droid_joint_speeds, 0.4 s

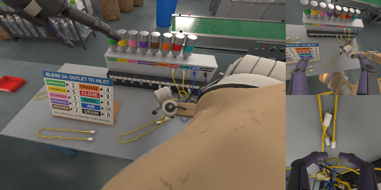R joints -9 33 -28 109 60 -103 -13, 220 -425 49, -7 -29 -95, 97 -24 0, 25, tips 0 -21 130, 0 21 131. L joints 138 -11 -105 70 -36 42 -120, 365 -166 555, 11 -57 -82, -83 -51 25, 126, tips 0 75 146, 0 -74 147. Torso joints 661. Base. Head -45 52. Camera 67 -56 704, 43 -43 -79, -71 -71 0

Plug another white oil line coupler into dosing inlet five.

[0.24, -0.29, -0.13, -0.45, -0.22, -0.27, 0.02, 0.80, 0.000, 0.000, 0.000, 0.000, 0.000, 0.000, 0.00, 0.00, 0.00, 0.00, 0.00, 0.00, 0.00, 0.00, 0.000, 0.000, 0.000, 0.000, 0.000, 0.000, 0.000, 0.000, 0.000, 0.000, 0.00, 0.00]
